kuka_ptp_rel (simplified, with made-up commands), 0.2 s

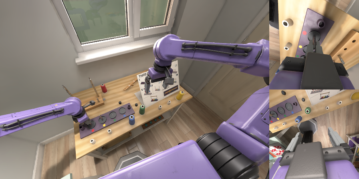R joints 157 56 44 122 -22 -104 84, 390 -231 344, 0 0 -100, 0 -100 0, 94. L joints 111 47 48 113 -67 -71 -170, 450 204 88, 0 0 -100, 93 36 0, 11. Torso joints 745. Base. Camera 124 -25 698, 62 -20 -76, -31 -95 0

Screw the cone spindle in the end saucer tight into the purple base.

L: GRIP(0.0)
